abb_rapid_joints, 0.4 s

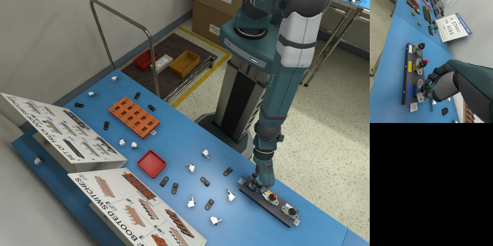R joints -46 54 108 -19 -15, 444 406 77, 13 -8 -99, 54 84 0, 12, tips 14 31 125, 24 59 125, 6 57 124. Torso joints 857. Base. Camera 812 384 870, -38 -37 -85, -72 69 2
MoveAbsJ [-45.9,54.0,107.5,-19.4,-14.6], vmax, fine, tool0;
g_MoveTo 11.9;
Set_thumb [14.0,31.1,124.7];
Set_index [24.1,59.0,124.9];
Set_middle [6.0,57.0,124.2];
Set_torso [856.8];
Set_base [0.0,0.0,0.0];

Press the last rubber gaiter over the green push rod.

MoveAbsJ [-46.0,54.7,107.2,-19.8,-14.6], vmax, fine, tool0;
g_MoveTo 0.0;
Set_thumb [15.3,37.5,123.2];
Set_index [23.6,56.6,124.2];
Set_middle [6.0,55.6,123.7];
Set_base [0.2,0.0,0.0];
